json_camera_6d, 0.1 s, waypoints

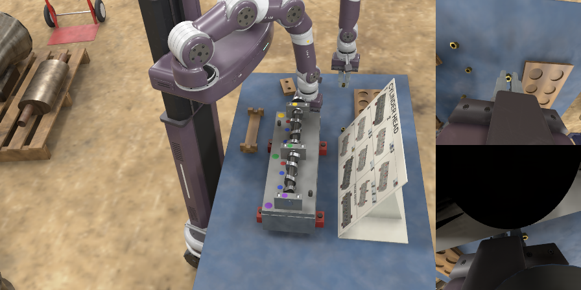R 326 -84 1734, 12 71 69, -93 -16 33, 12. L 475 -233 1799, 12 71 69, 95 13 -29, 12. Base. Camera 1196, -12 -71 -69
{"right": {"position": [0.326, -0.084, 1.734], "rotation": [-0.343, 0.685, -0.643, -0.931, -0.160, 0.327], "gripper": 0.012}, "left": {"position": [0.475, -0.233, 1.799], "rotation": [0.291, -0.693, 0.660, 0.950, 0.126, -0.287], "gripper": 0.012}, "base": [0.000, 0.000, 0.000]}

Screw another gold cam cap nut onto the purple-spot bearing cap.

{"right": {"position": [0.315, -0.148, 1.672], "rotation": [-0.331, 0.687, -0.647, -0.935, -0.150, 0.320], "gripper": 0.000}, "left": {"position": [0.475, -0.234, 1.798], "rotation": [0.291, -0.694, 0.658, 0.949, 0.124, -0.289], "gripper": 0.000}, "base": [0.000, 0.001, 0.001]}
